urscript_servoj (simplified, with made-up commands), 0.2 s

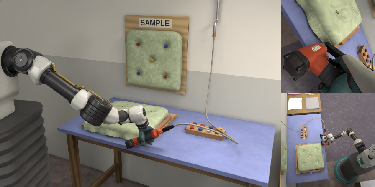R joints -22 59 87 42 -42 2, 301 -607 25, -22 -27 -94, 98 -2 -22, 24, tips 27 39 92, 14 110 122, 6 45 84, -11 43 79, -25 45 61. Torso joints 451. Base. Camera -934 -854 749, 92 21 -32, 22 -98 -1
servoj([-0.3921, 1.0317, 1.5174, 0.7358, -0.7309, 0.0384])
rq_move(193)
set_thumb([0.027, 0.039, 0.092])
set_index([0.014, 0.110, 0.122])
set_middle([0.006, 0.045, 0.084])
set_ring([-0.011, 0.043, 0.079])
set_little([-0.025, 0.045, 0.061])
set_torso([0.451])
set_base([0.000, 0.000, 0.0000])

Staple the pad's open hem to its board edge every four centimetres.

servoj([-0.3696, 1.0144, 1.5252, 0.6721, -0.7713, 0.1229])
rq_move(231)
set_thumb([0.018, 0.048, 0.079])
set_index([0.010, 0.123, 0.114])
set_middle([0.007, 0.038, 0.069])
set_ring([-0.010, 0.041, 0.056])
set_little([-0.020, 0.034, 0.064])
set_base([0.000, 0.000, 0.0001])
